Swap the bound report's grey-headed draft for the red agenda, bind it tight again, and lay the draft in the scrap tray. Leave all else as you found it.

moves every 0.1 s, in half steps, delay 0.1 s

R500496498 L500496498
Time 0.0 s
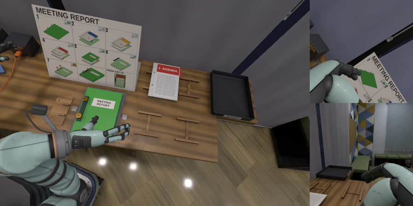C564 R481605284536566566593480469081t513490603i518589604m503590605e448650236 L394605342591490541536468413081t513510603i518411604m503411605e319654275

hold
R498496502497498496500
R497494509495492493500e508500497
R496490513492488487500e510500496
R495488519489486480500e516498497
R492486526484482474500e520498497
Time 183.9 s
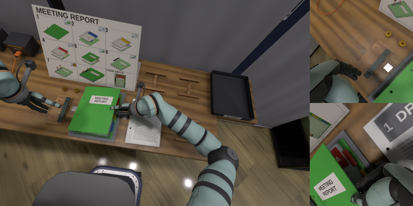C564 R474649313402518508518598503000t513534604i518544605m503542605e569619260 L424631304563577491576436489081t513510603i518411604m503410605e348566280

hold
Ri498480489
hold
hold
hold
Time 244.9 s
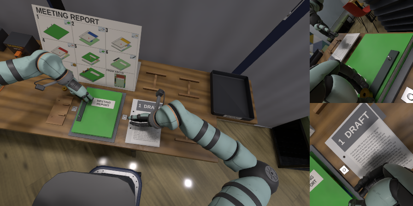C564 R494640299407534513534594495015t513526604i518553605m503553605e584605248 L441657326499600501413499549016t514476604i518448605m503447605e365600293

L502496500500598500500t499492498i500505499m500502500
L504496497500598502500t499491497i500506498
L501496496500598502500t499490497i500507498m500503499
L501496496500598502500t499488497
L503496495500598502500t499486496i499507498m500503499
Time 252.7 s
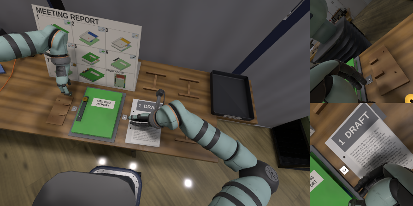C564 R495641299407534513533594495015t513526604i518553605m503553605e584605248 L423651337500600500477500597033t513484605i518438605m504437605e385583304

L472506513502408500500
L472508513500410498500
L474512512500410498500
L476514512500410500500
L476512512502414500500
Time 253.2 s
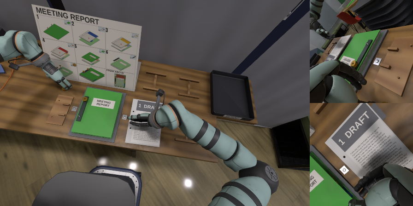C564 R494641299407534513534594495015t513526604i518553605m503553605e584605248 L415654341500600500407500536033t513484605i518438605m504437605e360590292

L479510509502422498500
L485506505500442498500e464512467
L492504503500462500500
L498502500502482500500
hold
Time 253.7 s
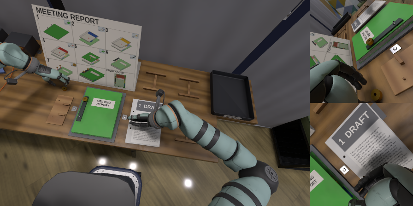C564 R494640299407534513534594495015t513526604i518553605m503553605e584605248 L411657343500600500401500488033t513484605i518438605m504437605e351592284

L500496498500500500500
L500496498
L502498498t500498500i500502500m500502500
L501502496t500495499i500503499m500501500
L503506495t501487497i500508498m500503499
L505514495t500498500i500502500m499500500
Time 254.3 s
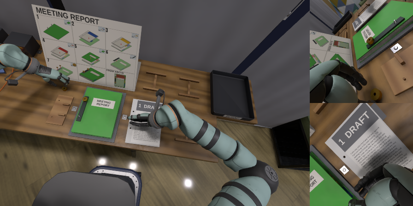C564 R494641299407534513534594495015t513526604i518553605m503553605e584605248 L411657343500600500401500488029t513481604i518440605m504439605e351592284

L505522493t500493499i500505500m500503500
L505524493500500502500t499506501i500497501m500500501
L503522495
L502516498
L502508498i500498500
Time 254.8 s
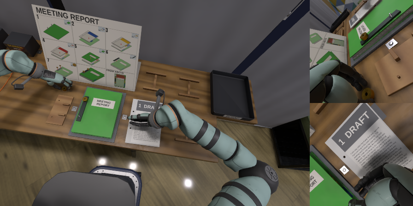C564 R494641299407534513534594495015t513526604i518553605m503553605e584605248 L412664343500600500401500488026t513480604i518441605m503440605e352595284

hold
L500498498
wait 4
L502496498
L503496495
hold
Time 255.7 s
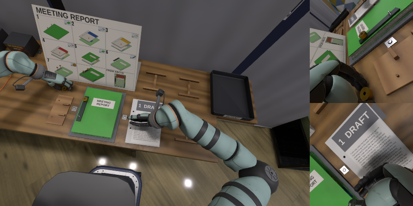C564 R494641299407534513534594495015t513526604i518553605m503553605e584605248 L413665343500600500401500488029t512481604i518440605m503440605e352596285

L500496498
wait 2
Lt500496500i500504500m500505500
hold
Lt500496500i500504500m500505500
Lt500497500i500505500m500505500
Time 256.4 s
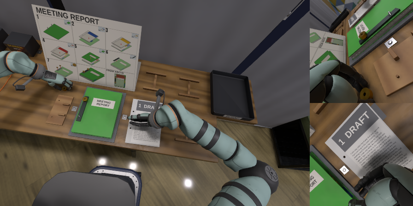C564 R494641299407534513534594495015t513526604i518553605m503553605e584605248 L413665342500600500401500488021t513478604i518444605m503444605e352596284

Lt500497500m500505500
Lt500497500i500505500m500505500
Lt500502500i500505500m500500499
Li500505500m500500499
Lt500495499i500502499m500503499
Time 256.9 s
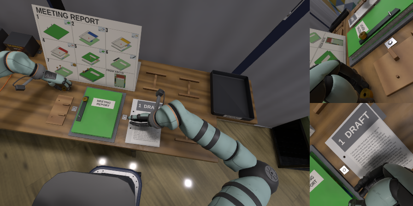C564 R494641299407534513534594495015t513526604i518553605m503553605e584605248 L413664342500600500401500488017t512478604i518450606m503448605e352596284

Lt502484496i499506497m500506498
Lt502482495i499507497m500506498
Lt502482495i499509497m500507498
Lt501482494i499510496m501508497
Li499511496
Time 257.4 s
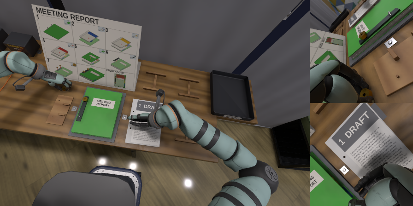C564 R494640299407534513534594495015t513526604i518553605m503553605e584605248 L413664342500600500401500488013t513475604i517450605m503449605e352596284

hold
hold
L500492498
L502484498
L503472493500498500500
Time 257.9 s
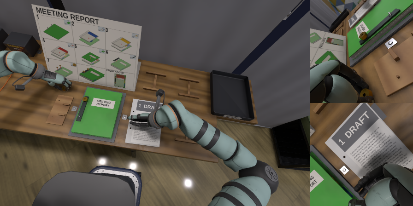C564 R494641299407534513534594495015t513526604i518553605m503553605e584605248 L413664342500600500401500488013t513475604i517450605m504449605e352596284

L508464487500494500500
L518462473500488500500
L530466459500482500500t500482494m500509496
L539472443500476498500t500479492i500513495m500510496
L546476434500472498500t501477491i500515494m500511495
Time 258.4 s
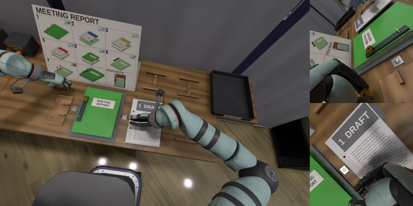C564 R494640299407534513534594495015t513526604i518553605m503553605e584605248 L418656335499600500403499477013t513475604i517450605m503449605e348590282

L550476431500472498500t501475490
L552478431498474498500e495502493
L550486433498480500500e495570483
L543490440498486500500e503624471
L534492448500490498500e512618472
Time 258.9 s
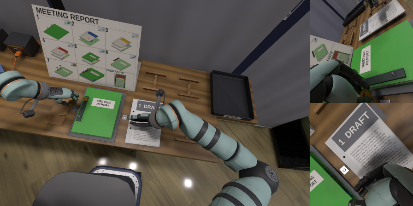C564 R495641299407534513533594495015t513526604i518553605m503553605e584605248 L433651316500600500411499455012t512475604i518452605m503449605e345600276

L531494452e519588481
L526498463e520560489
L518498475e515536495
L510498486e510518498
hold
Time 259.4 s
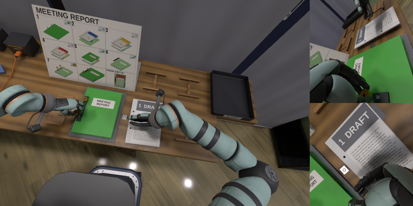C564 R494641299407534513534594495015t513526604i518553605m503553605e584605248 L438650307500600500412500453012t512475604i518452605m503449605e348614272

hold
hold
L499500496
L499504494t503475490i499513494m501512494e505516495
L501510494e507524491
